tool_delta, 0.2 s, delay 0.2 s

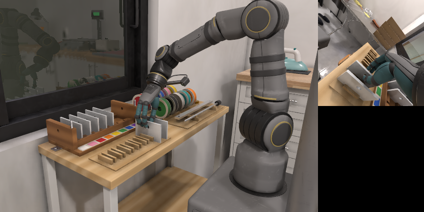R -28 282 730, -3 100 -4, -58 -5 -81, 18, tips 13 24 104, 17 54 106, 4 54 105. Base. Camera 322, 1 30 95, 100 -2 0

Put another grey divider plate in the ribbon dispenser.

R500500500500500500485t500507500i500489499m500492500 B500500500
